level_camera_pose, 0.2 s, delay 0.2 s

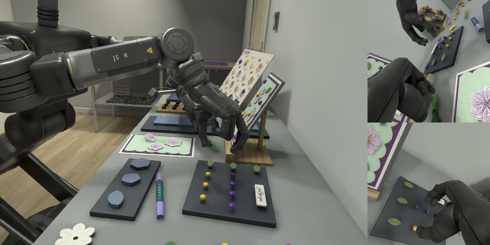R 85 229 535, 0 100 0, 94 0 -35, 50, tips 15 14 125, 24 79 125, 7 80 125, -10 40 66, -21 39 59. L 66 281 718, 32 88 -34, -29 44 85, 0, tips 21 -44 81, 17 -48 124, 7 -44 75, -10 -40 66, -22 -39 60. Base. Camera 325, 1 32 95, 100 -3 0
R521557384500600500594500465050t500500500i500500500m500500500r500500500l500500500 L517570429532588466471544585000t500500500i500500500m500500500r500500500l500500500 B500500500

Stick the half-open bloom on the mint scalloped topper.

Rt500500499i500499500 L522575435
